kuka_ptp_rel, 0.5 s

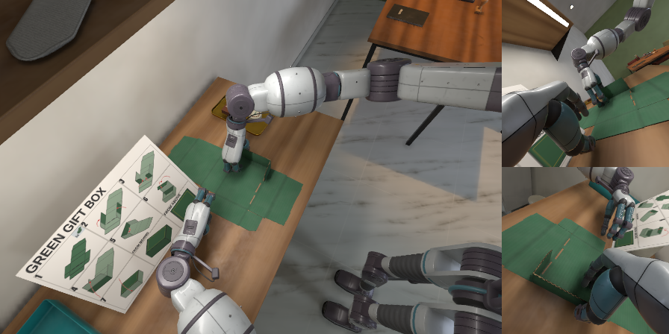R joints 58 30 -59 76 74 -75 -54, 699 -120 23, -1 -23 -97, 4 97 -23, 41, tips 21 19 153, 30 78 151, 6 84 151. L joints 33 29 -28 78 109 -54 -80, 699 97 46, 21 -58 -79, -26 74 -62, 46, tips 21 -24 153, 30 -90 155, 6 -91 154. Torso joints 562. Base. Camera 415 285 830, 26 -43 -87, -89 -46 -3

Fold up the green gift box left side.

R: PTP_REL {A1 0.01, A2 -0.06, A3 -0.01, A4 -0.13, A5 0.02, A6 0.00, A7 -0.06}
R: GRIP(46.8)
L: PTP_REL {A1 -0.18, A2 -0.74, A3 0.07, A4 -1.19, A5 0.30, A6 -0.12, A7 -1.61}
L: GRIP(45.9)
L: SET_thumb({thumb_x -0.1, thumb_y 2.2, thumb_z 0.3})
L: SET_index({index_x 0.0, index_y -0.6, index_z -0.2})
L: SET_middle({middle_x 0.0, middle_y 0.6, middle_z 0.0})
